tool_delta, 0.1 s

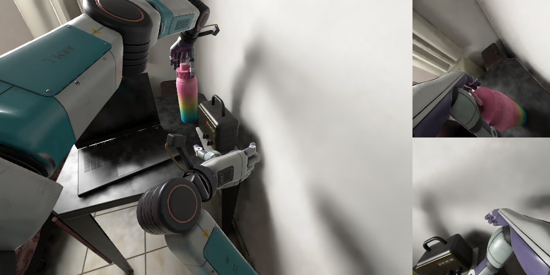R 47 287 305, -2 38 93, 100 0 3, 93, tips 15 -23 116, 21 116 111, 4 118 115, -12 119 111, -29 114 89. L -84 228 709, -5 100 -8, 50 -5 -87, 93, tips 15 10 122, 21 -104 119, 4 -105 123, -13 -106 119, -28 -101 98. Camera 1170, 0 64 77, 100 0 0

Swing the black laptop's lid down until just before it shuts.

R500500500t500500500i500500500m500500500r500500499l500500500 L499501493t500500500i500499500m500500500r500500500l500500500
